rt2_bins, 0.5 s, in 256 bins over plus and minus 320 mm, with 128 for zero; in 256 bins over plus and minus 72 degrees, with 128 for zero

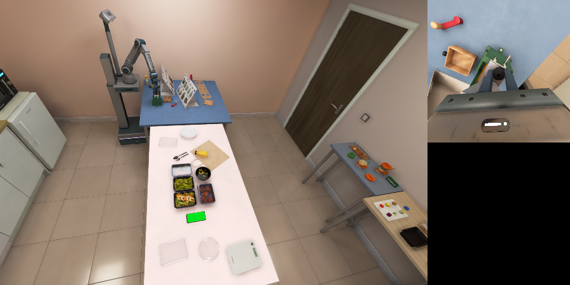R 368 -298 190, 0 0 -100, -83 -55 0, 25. Base. Camera 397 -2323 1430, 27 64 -72, 96 -26 13

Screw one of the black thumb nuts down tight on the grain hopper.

0 128 128 128 128 127 26 210 128 128 128
